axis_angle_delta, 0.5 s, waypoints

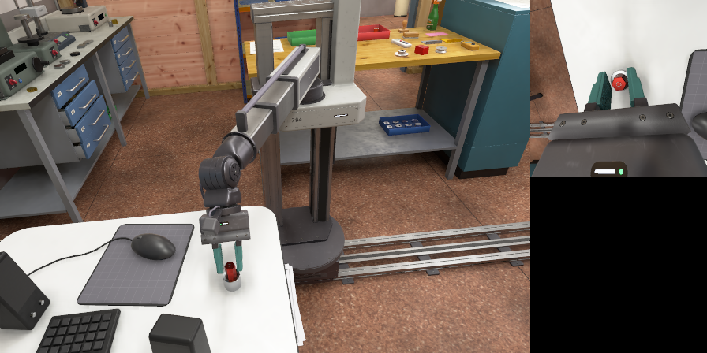R 773 -289 62, 56 0 -83, 1 -100 0, 28. Camera 1251 -235 602, -82 5 -57, 10 99 -6

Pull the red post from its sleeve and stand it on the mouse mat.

position: 0.1 0.0 0.1; rotation: -0.02 -1.00 0.02 0.8; gripper: 0.0
